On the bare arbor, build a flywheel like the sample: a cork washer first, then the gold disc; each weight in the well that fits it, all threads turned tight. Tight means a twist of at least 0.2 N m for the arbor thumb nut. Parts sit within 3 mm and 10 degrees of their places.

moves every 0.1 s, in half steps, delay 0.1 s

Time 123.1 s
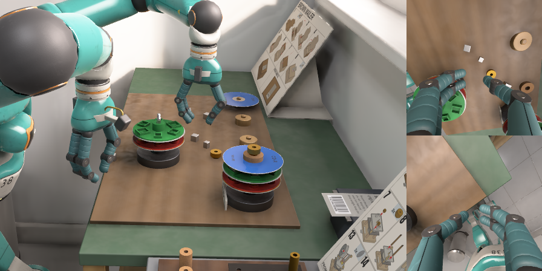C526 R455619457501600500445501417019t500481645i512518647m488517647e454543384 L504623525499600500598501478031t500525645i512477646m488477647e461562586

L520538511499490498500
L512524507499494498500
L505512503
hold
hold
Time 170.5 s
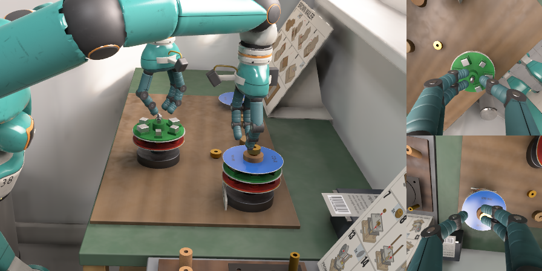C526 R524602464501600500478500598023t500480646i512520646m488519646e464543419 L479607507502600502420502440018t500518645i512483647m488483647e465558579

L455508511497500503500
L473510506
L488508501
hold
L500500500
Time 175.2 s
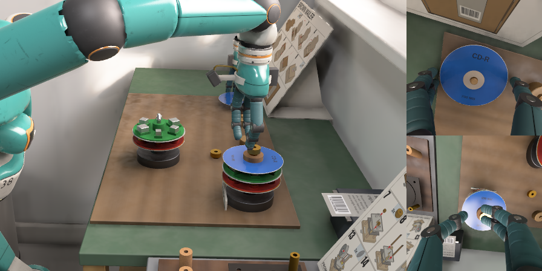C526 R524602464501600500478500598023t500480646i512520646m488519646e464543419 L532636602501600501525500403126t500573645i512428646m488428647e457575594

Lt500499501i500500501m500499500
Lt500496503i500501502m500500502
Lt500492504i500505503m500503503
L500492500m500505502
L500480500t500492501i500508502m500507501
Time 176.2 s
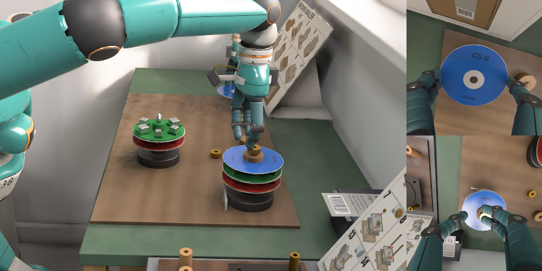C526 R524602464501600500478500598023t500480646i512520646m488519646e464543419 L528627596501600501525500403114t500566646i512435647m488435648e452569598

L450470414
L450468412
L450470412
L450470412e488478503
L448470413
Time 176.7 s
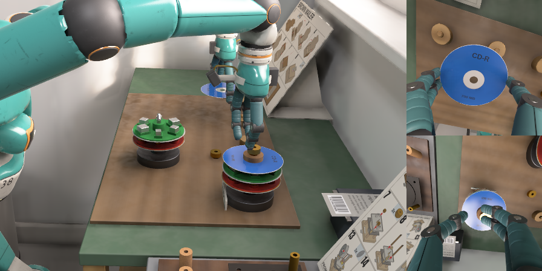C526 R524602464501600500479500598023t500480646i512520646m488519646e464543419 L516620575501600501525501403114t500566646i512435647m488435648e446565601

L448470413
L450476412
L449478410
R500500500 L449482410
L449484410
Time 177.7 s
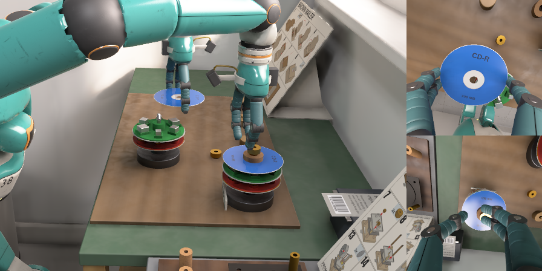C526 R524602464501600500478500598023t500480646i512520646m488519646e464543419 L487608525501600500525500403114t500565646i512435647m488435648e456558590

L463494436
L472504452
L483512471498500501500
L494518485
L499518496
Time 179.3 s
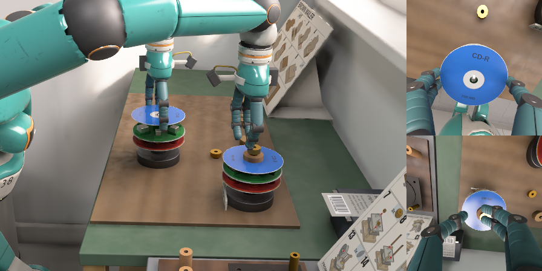C526 R524602464501600500479500598023t500480646i512520646m488519646e464543419 L479613511500600499525499403114t500565646i512435647m488435648e462560584

L500512500
L500512500
L500512500
L500510500
L500510500
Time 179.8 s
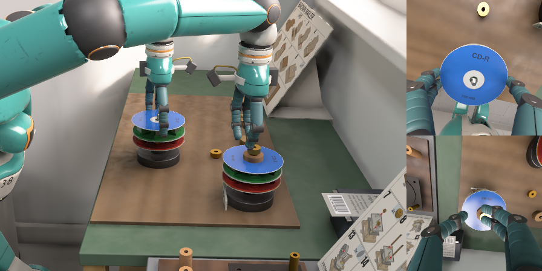C526 R524602464501600500479500598023t500480646i512520646m488519646e464543419 L479617511500600499525499403114t500565646i512435647m488435648e462561584

hold
L500502500
hold
L500502500
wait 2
Lt500496501i500504501m500503501
Lt500499500i500501500m500501500
Lt500501500i500499500m500499500
Lt500503500i500497500m500497500
L500500500t500504500i500496500m500496500
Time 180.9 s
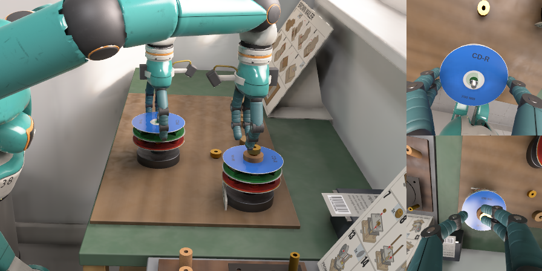C526 R524602464501600500478500598023t500480646i512520646m488519646e464543419 L479618511500600499525499403116t500567646i512434647m488434647e463562584

L500496500
L500484500t500503500i500498500
L500470500t500502500m500499500
L500462500i500499500e494478500
L500462500
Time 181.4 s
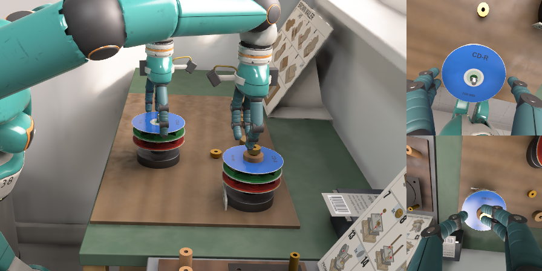C526 R524602464501600500478500598023t500480646i512520646m488519646e464543419 L479613511500600499525499403125t500572646i512429647m488429647e462559584

L500476500
hold
hold
L500500500
R499498498 L502500499t500496500i500504500m500503499
R499494488 L516500498t500488500i500512500m500511499
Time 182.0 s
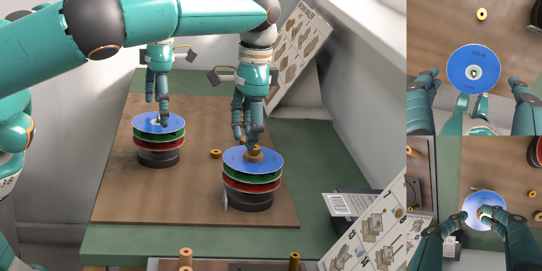C526 R524602464501600500478500598023t500480646i512520646m488519646e464543419 L479609511500600499525499403126t500572646i512428647m488429647e461557584

R499486473 L533500493500498500500i500512500
R497478455 L561500487500496500500t500491500i500511500m500511500
R497472440 L584500482502494499500t500494500i500511500m500512500
R496472437 L598500478502494499500t500495500i500512500m500512500
R496478443e483482463 L605500476500494500500t500495500i500511500m500512500e534504444
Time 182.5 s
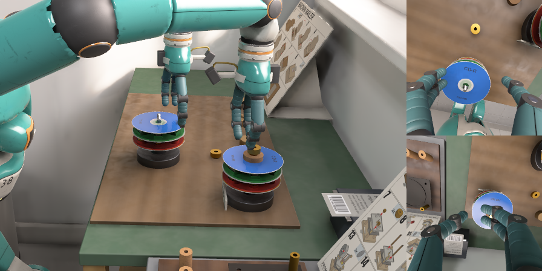C526 R524598455501600500479500598023t500480646i512520646m488519646e462540412 L491609509500600499527499404098t500559646i512444647m488444647e466559578

R497486459 L609500475499494498500t500494499i500511500m500512500
R497490476498498501500 L609502475499494498500t500492499i500512500m500512500
R499496488 L610506477501492498500t500492500i500512500m500512500
R501498496500500500500 L610510477501492498500t500491500i500505500m500505500
L602512477499494498500t500491500i500505500m500504500
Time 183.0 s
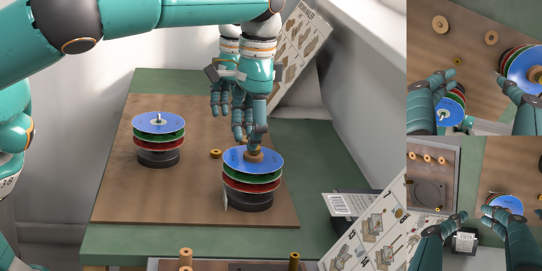C526 R523594445501600499478501597023t500480646i512520646m488519646e459537406 L520610502499600500533500406070t500549645i512461647m488462647e475562561

R500500500 L588520479499496498500t500491500m500502500
L560538485t500499500i500501500m500501500
L533558493501498496500t500497500i500504500m500505500
L514568498t500497500i500501500m500501500
L504568501t500495500
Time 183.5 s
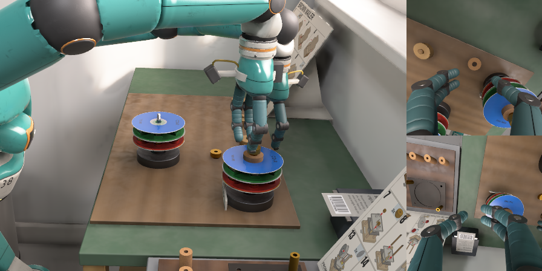C526 R523594445501600500478501598023t500480646i512520646m488519646e459537406 L540620498500600500537500407056t500540646i512466647m488467647e480569542

L500550500t500499500i500501500m500500499
L500532500t500496499i500503499m500503499
L500516500t500498500i500499500m500499500
Li500499500
hold
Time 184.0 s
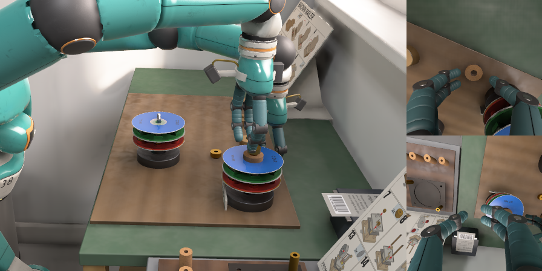C526 R523594445501600500478501598023t500480646i512520646m488519646e459537406 L540630498501600500537500407051t500535645i512467647m488467646e480573544

hold
L500508500
L500518500499500502500
L498528501
L500530500
L500526500
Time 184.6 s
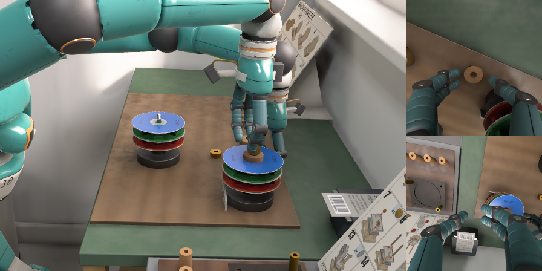C526 R523594445501600500478501598023t500480646i512520646m488519646e459537406 L540634498500600499537500407051t500535646i512467647m488466646e481575544

L500518500
hold
hold
L500502500t500496500i500504500m500504500
Lt500488500i500511500m500512500
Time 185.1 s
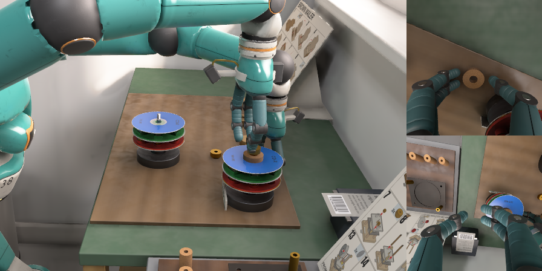C526 R523594445501600500478501598023t500480646i512520646m488519646e459537406 L540637498500600500537500407051t500534646i512467647m488467646e481577544

Lt500497500i500503500m500502500
Lt500494498i500506499m500505499
L499500498t500493498i500507499m500505499
L500488500
L500472500
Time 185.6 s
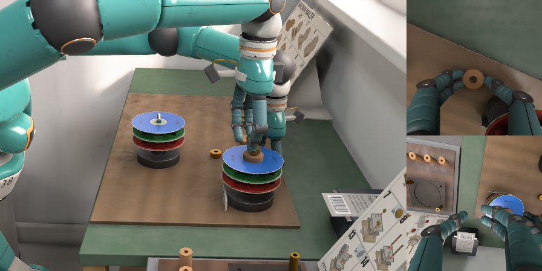C526 R523594445501600500478501598023t500480646i512520646m488519646e459537406 L540637498500600500537500407033t500525644i512475646m488474646e481577544

L498448501t500495499m500504499
L492432502
L469430507
L443438512i500505499
L422452518e480460574
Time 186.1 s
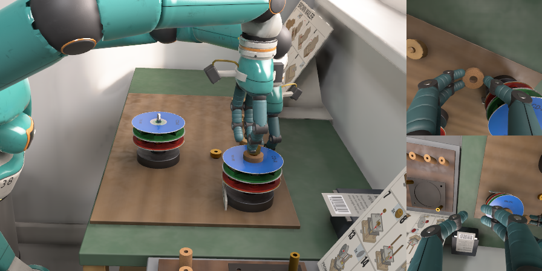C526 R523594445501600500478500598023t500480646i512520646m488519646e459537406 L535623499500600499537500407032t500525645i512476646m488475646e480570547

L410462522e476468576
L404470521e474474570
L402472522501500502500
L404470521
L404470521
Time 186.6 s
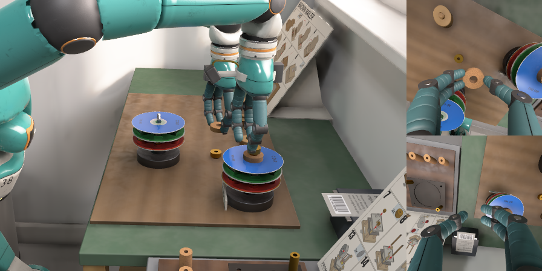C526 R523594445501600500478500598023t500480646i512520646m488519646e459537406 L511613504501600500537499407032t500525645i512476646m488475646e473562566

L404470521
L406470521
L416474518
L427478515
L445490512e479484521
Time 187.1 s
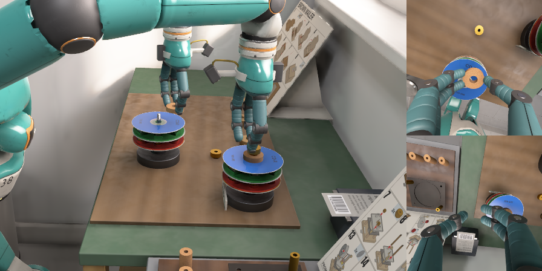C526 R523594445501600500478500598023t500480646i512520646m488519646e459537406 L487605509500600499537499407032t500525645i512476646m488475646e465557579

L463502509
L480514504
L492518500
L498514501
hold
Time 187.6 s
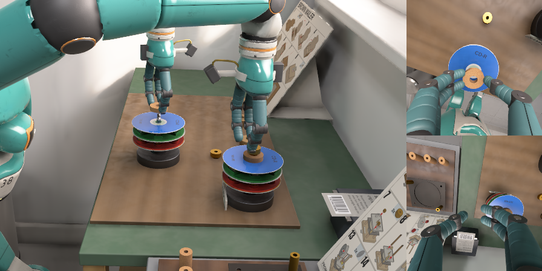C526 R523594445501600500478501598023t500480646i512520646m488519646e459537406 L479607511500600499537500407032t500525645i512476646m488475646e461556583

hold
hold
L500500500501500498500
L499504498501500496500
L499506498
L500510500499500498500
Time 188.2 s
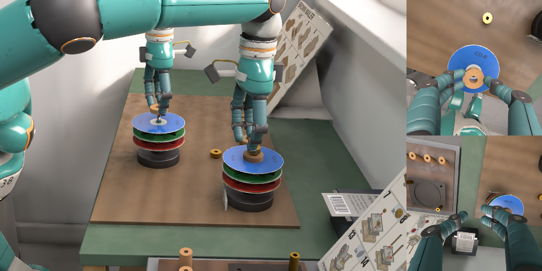C526 R523594445501600500478501598023t500480646i512520646m488519646e459537406 L479608511501600500537499407032t500525645i512476646m488475646e461556583

L500512500
L500512500
L500510500
L500510500
L500512500
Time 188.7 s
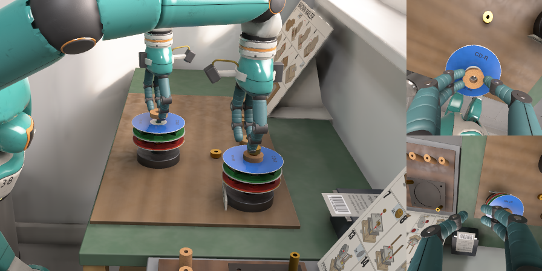C526 R523594445501600500478501598023t500480646i512520646m488519646e459537406 L479611511502600500537499407032t500525645i512476646m488475646e462557584

L500512500
L500512500
L500512500
L500508500
hold
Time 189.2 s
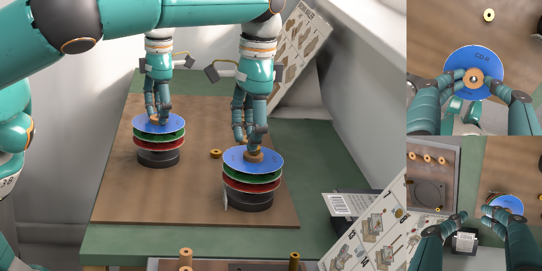C526 R523594445501600500478501598023t500480646i512520646m488519646e459537406 L480614511502600500537499407032t500525645i512476646m488475646e462559584

hold
L500500500t500496499i500503499m500502500
Lt500499500i500501500m500501500
L500502500t500501500i500499500m500499500
Lt500502500i500498500m500498500
L500500500t500503500i500497500m500496500
L500496500t500504500i500496500m500496500
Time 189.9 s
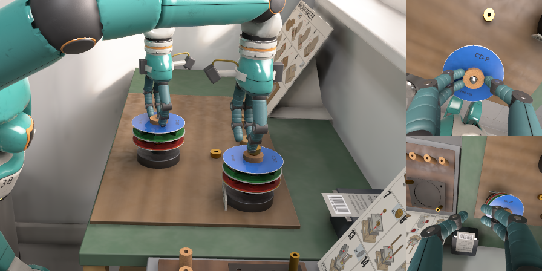C526 R523594445501600500478501598023t500480646i512520646m488519646e459537406 L480614511502600500537499407035t500527645i512474646m488474646e462559584

L502482499t500503500
L504470501500498500500i500497500m500498500
L515470502500490500500t500502500i500498500
L528478504500476500500i500498500m500499500
L554494507500458500500
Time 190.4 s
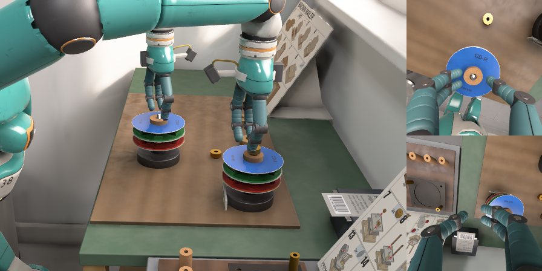C526 R523594445501600500478501598023t500480646i512520646m488519646e459537406 L481609511502600500540499408043t500530645i512470646m488470646e462557584

L578510511501440502500e511502487
L594520515501428502500m500499500
L596524514500426500500
L585540513500434500500
L570558511500446500500
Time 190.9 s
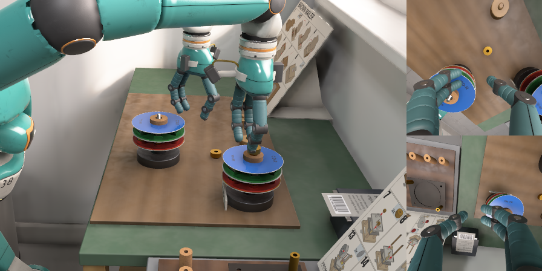C526 R523594445501600500478501598023t500480646i512520646m488519646e459537406 L503612514500600500585500447045t500531645i512469646m488469646e466560578

L548568507499462498500
L530564504499478498500
L515548502499488498500
L507532502500494500500
L502516501
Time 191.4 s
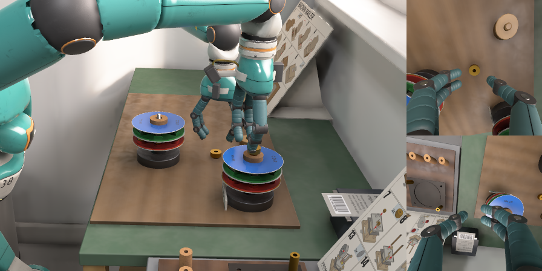C526 R523594445501600500478501598023t500480646i512520646m488519646e459537406 L513628516500600500596500471045t500531645i512469646m488469646e469567576

hold
L500500500499500498500
hold
hold
L500508500t500497500i500504500m500503500
